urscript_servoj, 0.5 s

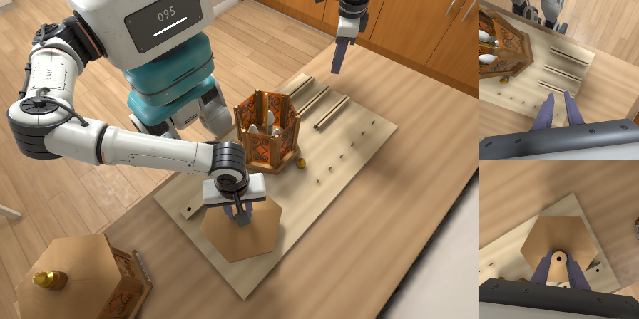R joints 103 23 -118 75 -72 72 82, 551 -150 121, 0 0 -100, -58 -82 0, 35. L joints 125 66 -122 105 103 -87 68, 431 361 212, 0 0 -100, -55 84 0, 26. Torso joints 368. Base. Camera 763 -265 781, -43 29 -85, 66 75 -8
servoj([1.7909, 0.3945, -2.0517, 1.3017, -1.2566, 1.2567, 1.4253]) # right
rq_move(185) # right
servoj([2.1766, 1.1496, -2.1330, 1.8364, 1.7953, -1.5100, 1.1891]) # left
rq_move(203) # left
set_torso([0.368])
set_base([0.000, 0.000, 0.0000])

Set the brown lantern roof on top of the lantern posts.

servoj([1.9586, 0.3214, -1.9669, 1.2632, -1.1352, 1.4472, 1.3856]) # right
rq_move(255) # right
servoj([2.1784, 1.1515, -2.1326, 1.8381, 1.7952, -1.5113, 1.1893]) # left
set_base([0.000, 0.000, 0.0001])
